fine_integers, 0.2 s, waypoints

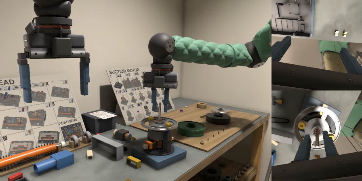R 533 30 998, 0 0 -100, -79 -62 0, 28. L 457 407 1106, 0 0 -100, 0 -100 0, 110. Base. Camera -29 580 1204, 77 -61 -18, -62 -79 1
53289,2994,99778,28241,-13715,-32,2754,45676,40709,110644,31415,0,-30,11000,0,0,0

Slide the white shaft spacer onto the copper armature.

55159,-13,101701,28235,-13719,-33,2754,45641,40758,110639,31408,0,-26,11000,-3,-3,1
